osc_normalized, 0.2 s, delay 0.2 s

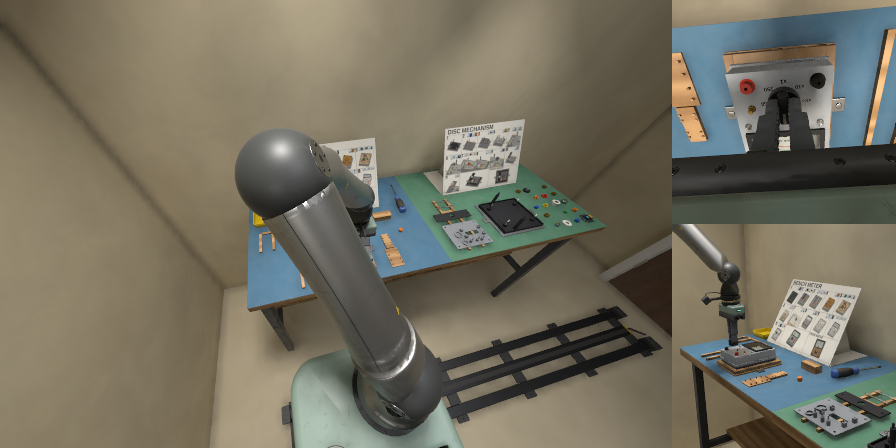R 421 -37 111, 0 0 -100, 0 100 0, 9. Base. Head -14 48. Camera 9 132 727, 64 -16 -75, -24 -97 0

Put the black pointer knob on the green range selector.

[0.019, 0.003, -0.012, 0.000, 0.000, 0.000, 1.00, 0.000, 0.000, 0.000, 0.000, 0.000]
